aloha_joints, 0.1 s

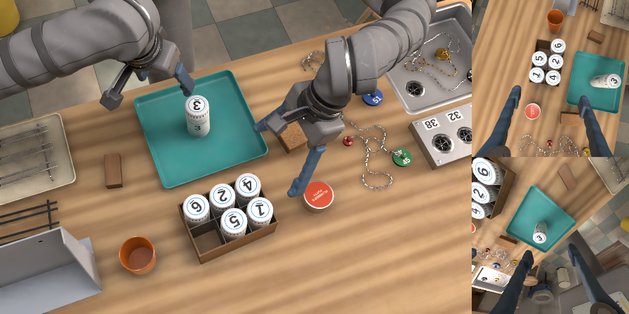R joints 89 31 -71 118 -107 118 -93, 349 -42 245, -24 19 -95, -59 -81 -1, 76. L joints 71 36 -53 101 -138 125 -65, 541 122 209, 6 -32 -95, -99 -16 -1, 124. Camera 844 -71 979, -38 14 -91, 27 96 3
[1.245, 0.621, -0.917, 1.762, -2.415, 2.189, -1.137, 1.00, 1.561, 0.541, -1.240, 2.062, -1.862, 2.059, -1.616, 0.61]

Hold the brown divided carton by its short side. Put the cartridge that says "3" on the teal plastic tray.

[1.251, 0.621, -0.918, 1.759, -2.410, 2.194, -1.141, 1.00, 1.561, 0.541, -1.241, 2.062, -1.862, 2.059, -1.616, 0.61]
